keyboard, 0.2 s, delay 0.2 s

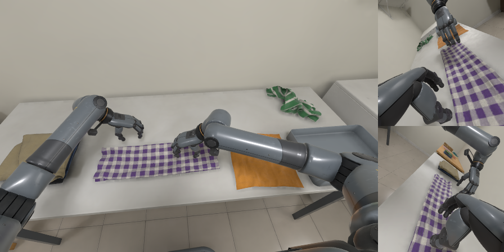R -10 584 359, 0 100 0, -99 0 16, 54, tips 16 11 124, 27 82 124, 6 82 124, -16 82 121. L -261 588 455, -1 100 0, -94 -1 -33, 54, tips 17 -11 123, 27 -82 124, 6 -83 125, -16 -82 121. Base. Head -7 49. Camera 1488, 0 75 66, 100 0 0

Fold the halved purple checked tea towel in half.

R> a39 f11 s6 q4 L> d33 f9 e4
